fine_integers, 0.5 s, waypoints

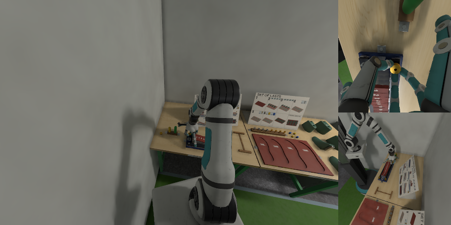R 526 -129 850, 0 0 -100, 29 -96 0, 18, tips 0 -17 145, 111 -36 130, 11 15 146, -8 13 145, -112 -36 130. Base. Camera 22 167 1634, 70 -16 -69, -23 -97 0
52593,-12944,85009,31071,4546,15,1798,0,-1739,14545,11112,-3636,12950,1050,1498,14556,-849,1272,14469,-11156,-3587,12968,0,0,0

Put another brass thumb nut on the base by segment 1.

52588,-12911,84858,31075,4545,-4,4283,0,-3367,14478,11147,-3656,12917,1744,2503,14466,-1549,2232,14381,-11183,-3588,12946,-2,3,-1
